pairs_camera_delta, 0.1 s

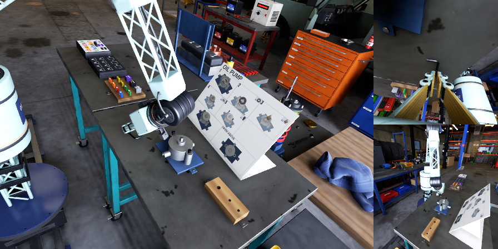R -239 13 920, -62 19 77, -68 36 -64, 6. Base. Camera 631, 16 -78 -61

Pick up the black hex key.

position x=+0 y=-1 z=-1 rotation rx=+0.0 ry=-0.1 rz=+0.0 grip=-6 | base forward=+0 left=+0 turn_left=+0.0
